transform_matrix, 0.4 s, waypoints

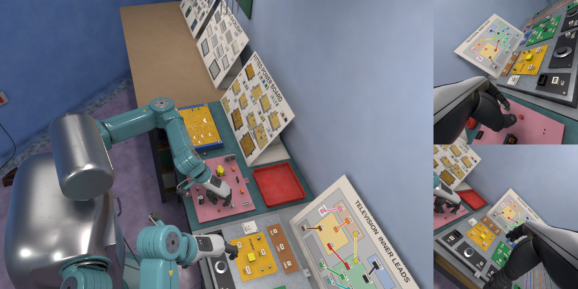R 404 -252 1120, 0 0 -100, 100 0 0, 96, tips 15 -12 123, 21 106 124, 4 106 125. L 516 -1 921, 5 -3 -100, -87 49 -6, 9, tips 15 -30 124, 15 -64 125, 6 -44 75. Base. Camera 317 -536 1916, 20 61 -76, 96 -28 3
right matrix: -0.001 1.000 0.000 0.404 1.000 0.001 -0.001 -0.252 -0.001 0.000 -1.000 1.120; gripper: 0.096; thumb: 0.015 -0.012 0.123; index: 0.021 0.106 0.124; middle: 0.004 0.106 0.125
left matrix: -0.492 -0.869 0.050 0.516 -0.871 0.491 -0.026 -0.001 -0.002 -0.056 -0.998 0.921; gripper: 0.009; thumb: 0.015 -0.030 0.124; index: 0.015 -0.064 0.125; middle: 0.006 -0.044 0.075
base: 0.000 0.000 0.000

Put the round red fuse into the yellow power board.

right matrix: -0.001 1.000 0.000 0.404 1.000 0.001 0.000 -0.252 0.000 0.000 -1.000 1.120
left matrix: -0.492 -0.869 0.050 0.516 -0.870 0.491 -0.028 -0.002 0.000 -0.057 -0.998 0.880
